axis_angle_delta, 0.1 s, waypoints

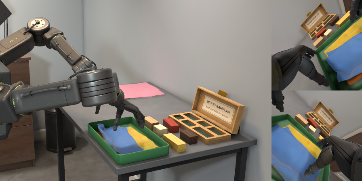R 518 -157 886, 0 0 -100, 100 -6 0, 81, tips 13 -10 104, 17 89 104, 3 89 105, -10 88 103, -22 84 88. L 529 28 886, 0 0 -100, -100 6 0, 81, tips 13 10 103, 17 -89 104, 4 -89 105, -10 -88 102, -23 -85 87. Base. Camera -91 -1309 1412, 46 84 -29, 88 -48 2

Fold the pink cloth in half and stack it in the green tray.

right position: 4.1 3.8 0.0; rotation: 0.31 -0.95 0.10 1.0; thumb: 0.0 -0.1 0.0; index: 0.0 0.0 0.0; middle: 0.0 0.0 0.0; ring: 0.0 0.2 -0.1; little: -0.1 0.4 -0.2
left position: 4.3 3.9 -0.1; rotation: 0.32 -0.92 0.24 0.2; thumb: 0.0 0.1 0.0; index: 0.0 0.0 0.0; middle: 0.0 0.0 0.0; ring: 0.0 -0.3 -0.1; little: -0.1 -0.3 -0.2
base: 0.0 0.0 0.0
